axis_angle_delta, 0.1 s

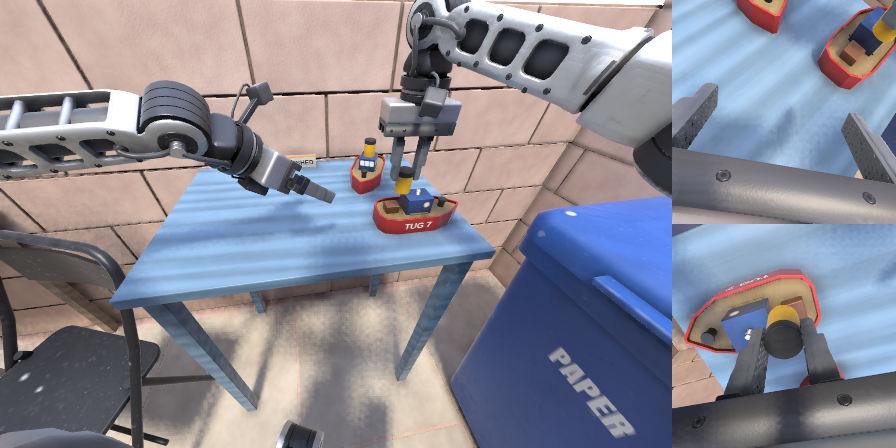R 527 -7 126, 0 1 -100, -33 95 1, 29. L 465 167 113, 65 -41 -64, -54 -84 0, 110. Base. Head 15 39. Camera 123 22 315, 75 19 -63, 25 -97 0

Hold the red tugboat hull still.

right position: 2.3 -2.8 0.3; rotation: -0.08 -0.13 0.99 4.6; gripper: 1.9
left position: 1.6 -4.5 -1.7; rotation: -0.15 -0.19 -0.97 10.3
base: 0.0 0.0 0.0
